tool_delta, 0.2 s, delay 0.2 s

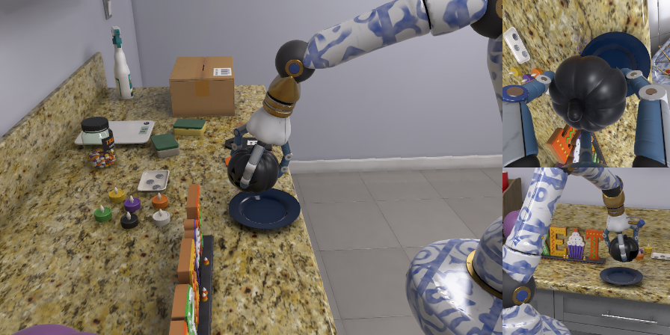R 4 426 758, -30 94 13, 65 30 -70, 100, tips 0 -58 147, 54 30 149, -47 26 147. Camera 545, 0 49 87, 100 0 0

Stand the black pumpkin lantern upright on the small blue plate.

R526523521498503505485t500534495i464474494m535473489
